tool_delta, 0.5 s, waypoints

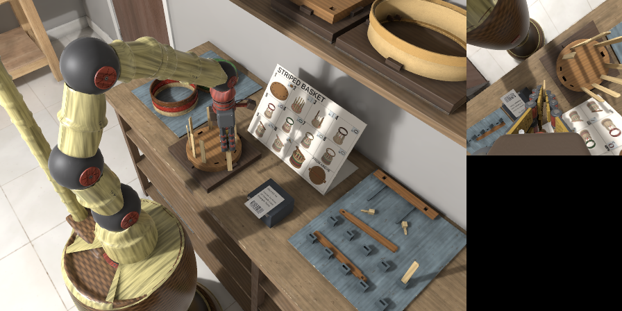R -48 996 878, 2 100 -2, -12 3 99, 4. Base. Camera 1223, -2 77 64, 100 3 0

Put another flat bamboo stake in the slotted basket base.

R544558516499502496496 B501500500
